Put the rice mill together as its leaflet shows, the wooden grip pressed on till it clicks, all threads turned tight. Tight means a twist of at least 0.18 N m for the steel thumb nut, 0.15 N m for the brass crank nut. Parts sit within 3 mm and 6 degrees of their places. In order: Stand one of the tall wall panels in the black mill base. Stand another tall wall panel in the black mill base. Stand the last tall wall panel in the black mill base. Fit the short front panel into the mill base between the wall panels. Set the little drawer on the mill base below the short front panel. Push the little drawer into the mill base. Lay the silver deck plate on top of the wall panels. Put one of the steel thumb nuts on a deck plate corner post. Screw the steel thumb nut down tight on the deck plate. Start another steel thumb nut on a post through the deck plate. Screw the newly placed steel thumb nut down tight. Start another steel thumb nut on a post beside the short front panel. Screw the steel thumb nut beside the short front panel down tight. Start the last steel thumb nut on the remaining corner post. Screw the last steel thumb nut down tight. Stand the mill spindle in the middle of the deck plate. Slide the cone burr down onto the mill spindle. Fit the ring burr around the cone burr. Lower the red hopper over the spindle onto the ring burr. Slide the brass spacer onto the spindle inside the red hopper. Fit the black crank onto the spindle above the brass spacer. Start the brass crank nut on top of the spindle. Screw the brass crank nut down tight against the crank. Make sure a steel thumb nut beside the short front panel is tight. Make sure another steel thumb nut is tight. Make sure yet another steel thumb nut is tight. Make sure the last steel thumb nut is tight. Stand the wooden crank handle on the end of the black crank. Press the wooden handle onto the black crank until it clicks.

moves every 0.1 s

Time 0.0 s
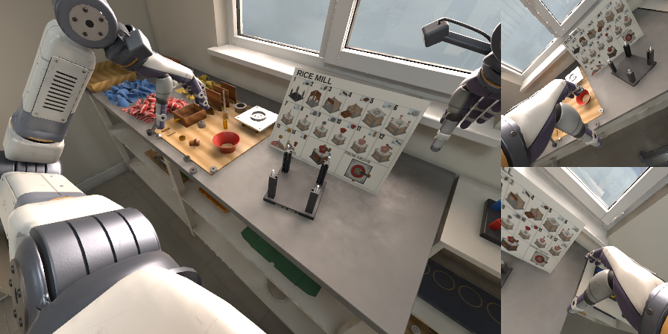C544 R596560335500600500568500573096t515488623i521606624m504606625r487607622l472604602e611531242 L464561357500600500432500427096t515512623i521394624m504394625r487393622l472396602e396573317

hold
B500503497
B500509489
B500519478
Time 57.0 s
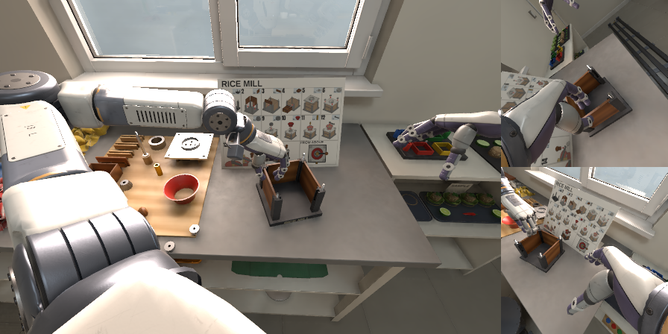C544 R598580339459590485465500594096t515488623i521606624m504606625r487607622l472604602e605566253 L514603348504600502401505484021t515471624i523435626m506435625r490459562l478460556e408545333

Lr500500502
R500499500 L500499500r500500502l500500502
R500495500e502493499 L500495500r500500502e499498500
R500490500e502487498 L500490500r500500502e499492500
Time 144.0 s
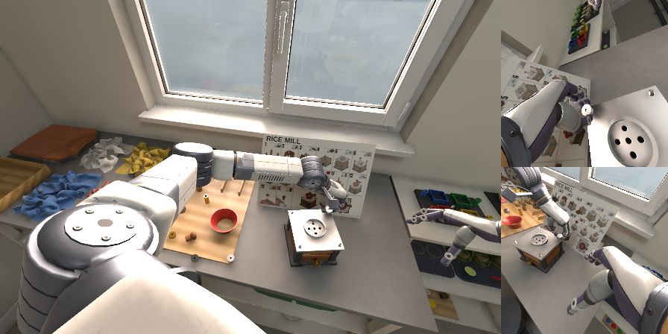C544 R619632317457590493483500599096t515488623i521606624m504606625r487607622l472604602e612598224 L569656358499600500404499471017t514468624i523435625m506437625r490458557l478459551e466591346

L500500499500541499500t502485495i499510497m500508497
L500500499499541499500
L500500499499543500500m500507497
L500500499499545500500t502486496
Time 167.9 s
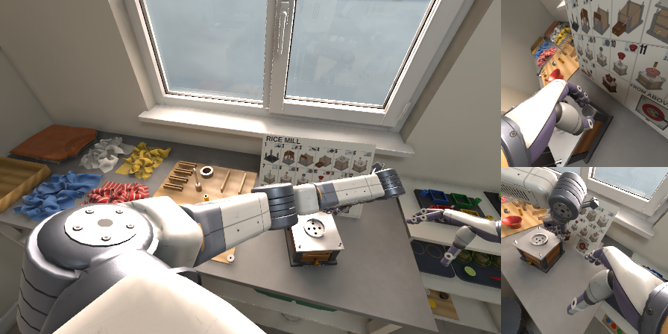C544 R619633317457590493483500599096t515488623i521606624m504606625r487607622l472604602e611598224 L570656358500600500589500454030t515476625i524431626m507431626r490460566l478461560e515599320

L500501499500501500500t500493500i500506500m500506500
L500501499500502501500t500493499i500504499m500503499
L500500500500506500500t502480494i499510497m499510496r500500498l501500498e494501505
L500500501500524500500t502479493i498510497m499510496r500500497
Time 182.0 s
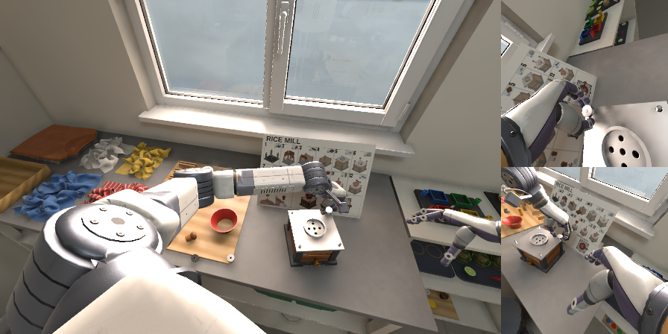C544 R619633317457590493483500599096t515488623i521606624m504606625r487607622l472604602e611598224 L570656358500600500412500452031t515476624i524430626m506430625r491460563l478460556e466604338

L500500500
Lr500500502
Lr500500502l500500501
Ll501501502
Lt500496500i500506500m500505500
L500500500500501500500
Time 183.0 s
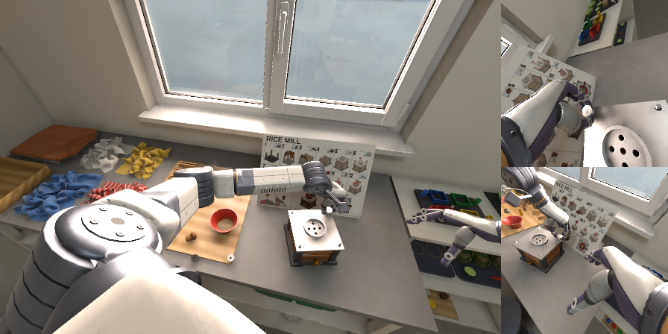C544 R619633317457590493483500599096t515488623i521606624m504606625r487607622l472604602e612598224 L570656358500600500411500455020t515472625i524437626m506437626r491460566l479461560e466604338

L499500500500509500500t504466485i497517493m499515492r500500497l500500497
L499500500500521500500r500500497l501500497
L499500501500532500500t503467485i498519493m499516493r500500497l501500497
L500500501500536500500t501466485i498521492m500517493r500500497
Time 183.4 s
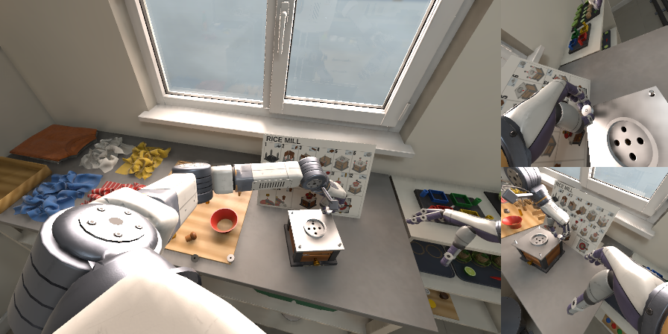C544 R619633317457590493483500599096t515488623i521606624m504606625r487607622l472604602e612598224 L570656358499600500403500476015t520468624i524437626m505439624r490460562l479461556e465601340

L500499500500529499500r500500497l500500498
L500499500500517499500t495470487i495520492m501513494r500500497l500500498
Lt493476490i495514495m501510495l500500498
Lt492482493i495512496m501507496r500499498l500499498
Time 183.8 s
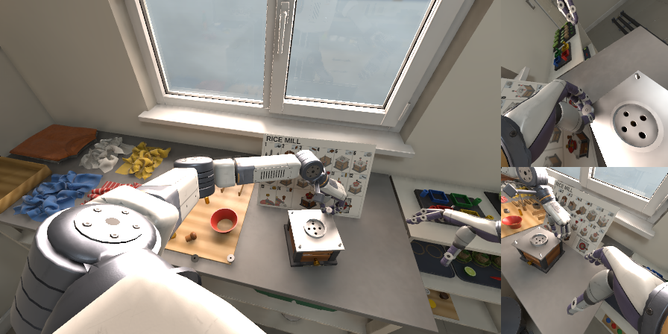C544 R619633317457590493483500599096t515488623i521606624m504606625r487607622l472604602e612598224 L569656358500600500400500503014t519468624i525437626m505440625r491460559l479461553e466598342

Lt493487496i497510497m501505498l500499498
Lt494489496i497510497m501504498r499499498
Lr499499499l500499499
Lt496488496
L500499499t497484495i497512496m501506497r500498499
Lt498478492i497515494m501509496l500499500
Lt498477491
Lm500510496
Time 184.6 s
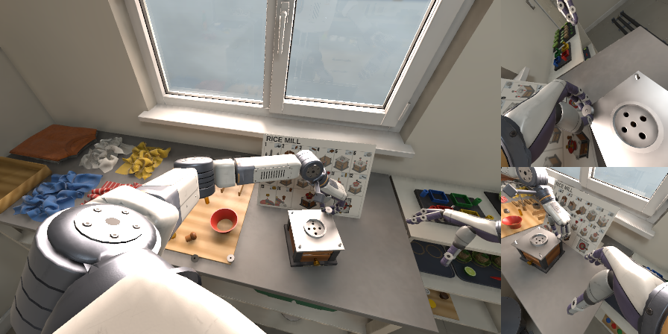C544 R619633317457590493483500599096t515488623i521606624m504606625r487607622l472604602e611598224 L570656358500600500400500503015t516469624i525438625m506439625r490457556l478458551e466598342

Lt498477491i496515495
L500499499500503501500t498476491
L500499499500517501500
L500499499500532501500t498479492
L500499499500544500500t497481493i497514495m501509496
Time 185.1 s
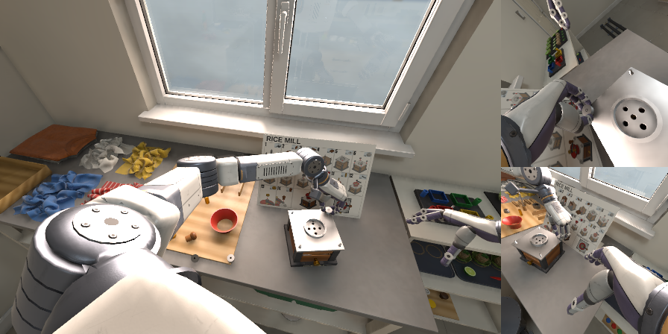C544 R619633317457590493483500599096t515488623i521606624m504606625r487607622l472604602e612598224 L570656358499600500402499521015t517468624i524437626m505440625r490457556l478458551e470597342

L499499498499546500500t495483494i497513495m501507497
L499499497499534499500t493484494m501504497
Lt491484495i498516495m502503498
Lt496484494i498517494
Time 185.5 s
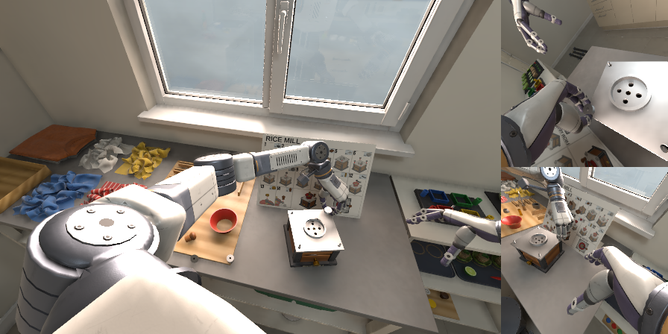C544 R618633317457590492483500599096t515488623i521606624m504606625r487607622l472604602e611598223 L569656358501600500420501560013t512467623i524435626m505443624r490457556l478458551e479596341

Lt500483494i498518494m501502499
hold
Lt501491497i498509497m500501499
L497498495500500501500t500499500i499501500m500500499
L497498495500499501500t500502500i500498500m500498500
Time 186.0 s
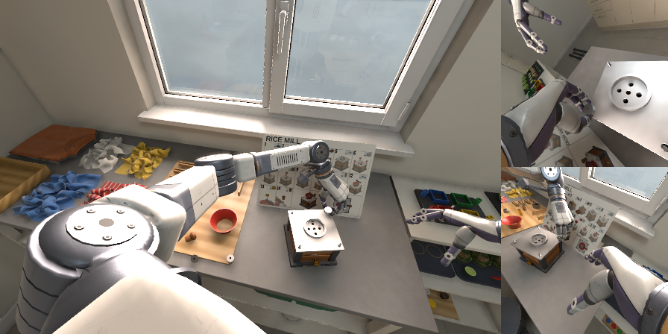C544 R618633317457590492483500599096t515488623i521606624m504606625r487607622l472604602e611598223 L570656359501600500420501560013t512467623i524435626m505443624r490457556l478458551e480596341

Lt500504500i500496500m500495500
L497499496500491501500t501507500i500495499m501490500r500501502l500501501
L498499496500475501500t502506501m501488501r500501504l501502503
L498500499500460500500i500499500m501491501l501502506
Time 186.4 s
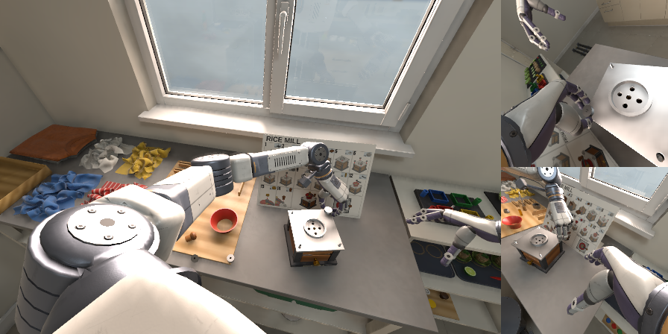C544 R619633317457590493483500599096t515488623i521606624m504606625r487607622l472604602e611598224 L570656358499600500412499548027t513474624i524430625m506433624r490458558l478459552e476596342

L499500500500454500500t502502501m501497501r500501506l500501504
L500501500500453499500e474516493
L501500500500452499500m500501500r500501505l500500502e484525485
L501500499500451499500r500500502
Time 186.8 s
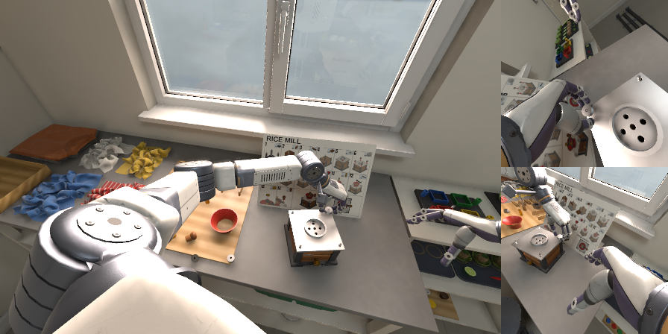C544 R619632317457590493483500599096t515488623i521606624m504606625r487607622l472604602e612598224 L570656358500600500401500490031t515476625i524430626m507430625r490459564l478460557e466602339

L501499500500451500500r500500502
L501499500500458500500l501500501
L501500501500474500500
Ll500500501
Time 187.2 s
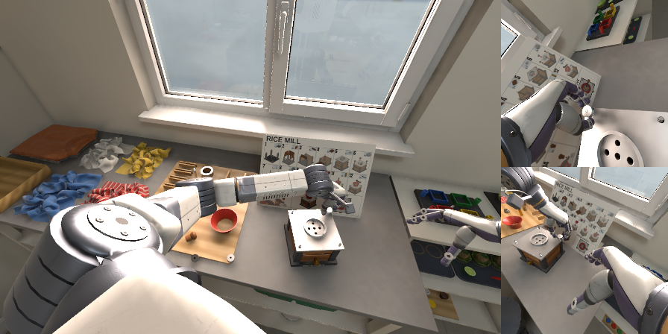C544 R619632317457590493483500599096t515488623i521606624m504606625r487607622l472604602e612598224 L570655358501600500419500441031t515476625i524430626m506430625r490459566l479460558e467609334

Ll500501501
hold
hold
L500500500500499500500
L500500500500500500500t500494500i499506500m500505500
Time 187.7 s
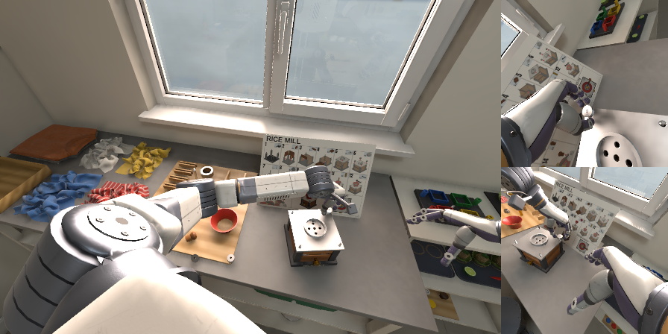C544 R619632317457590493483500599096t515488623i521606624m504606625r487607622l472604602e612598224 L570656358500600500421500439031t515476625i524430626m506430625r490459566l479461559e468609334

L500501499
L500500499500502500500t500494500i500507500m500505500
L500500499500502500500t500499500i500505500m500505500
L500500499500503500500t502486496i499507498m500506498r500500499l500500499
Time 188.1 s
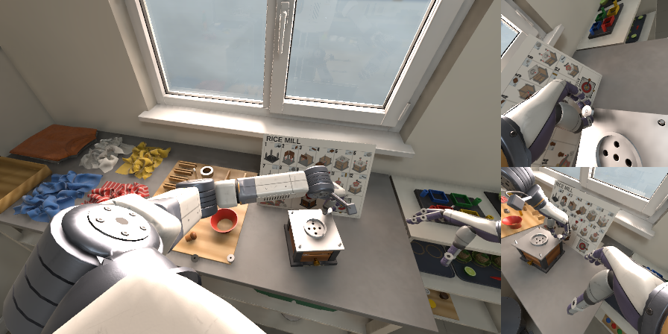C544 R619632317457590493483500599096t515488623i521606624m504606625r487607622l472604602e612598224 L570656358500600500420500441020t514472625i524437626m506435626r490459566l479461559e467609334

Lt504470487i498514494m499513493r500500497l501499498
L500501498500509501500t505462482i497518492m499517491l501499497
L500500498500526500500t504466485i497516494m499515493r500500497
L500499499500538500500t504465483i497519492m500517492r500500497l500500498
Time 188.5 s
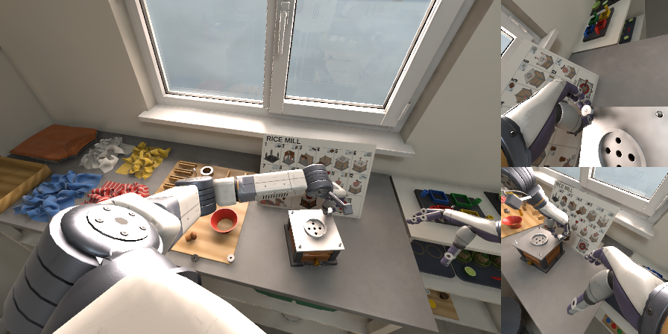C544 R619632317457590493483500599096t515488623i521606624m504606625r487607622l472604602e612598224 L570656358499600500412500452015t516468624i524438625m505437624r490459563l479460557e466607335

L500499499500529499500t503466484i497519493r500500497l500500498
L500499499500513499500t500469486i497518493m500515493r500500497l500500498
Lt497471487i496516494m500513494r500500497l500499498
Lt495474489i497515495m500511495l500499498
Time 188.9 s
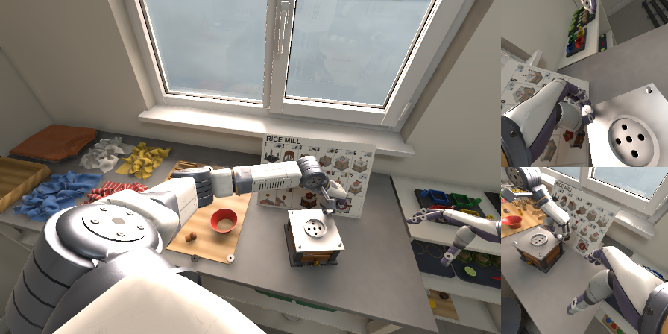C544 R619633317457590493483500599096t515488623i521606624m504606625r487607622l472604602e612598224 L570656357500600500403501476014t520468624i524438625m505438624r490460560l479460554e465604338

Lt494477491i498514495m500510496r500499497l500499498
L500500498500507501500i498513495l500499498
L500500498500519501500t494478492i498513496m500510496
L500500498500521501500t494479492i498512496m501509496r499499499l500499499
